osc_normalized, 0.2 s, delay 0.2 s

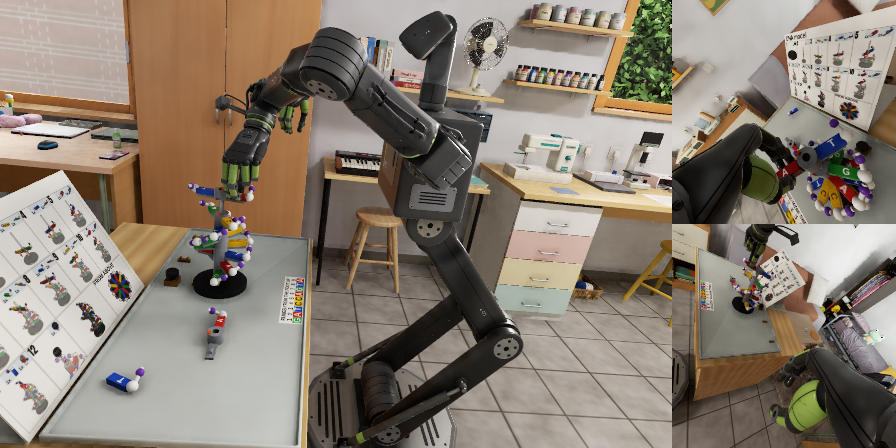R 359 -334 307, 0 0 -100, 71 70 0, 32, tips 15 23 124, 24 70 126, 6 70 125, -10 40 66, -21 39 60. L 457 180 248, 1 -1 -100, -31 -95 0, 11, tips 15 -32 124, 24 -58 126, 6 -57 125, -10 -43 56, -22 -42 51. Base. Camera 322 1056 547, -9 -92 -37, -99 5 11

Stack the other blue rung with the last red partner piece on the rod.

[0.001, -0.002, -0.001, 0.000, 0.000, 0.000, 0.34, 0.000, 0.000, 0.000, 0.000, 0.000, 0.000, 0.000, 0.000, 0.000, 0.000, 0.000, 0.000, 0.000, 0.000, 0.000, -0.002, 0.002, -0.084, -0.013, -0.048, 0.001, 1.00, 0.000, 0.000, 0.000, 0.000, 0.000, 0.000, 0.000, 0.000, 0.000, 0.000, 0.000, 0.000, 0.000, 0.000, 0.000, 0.000, 0.000, 0.000]
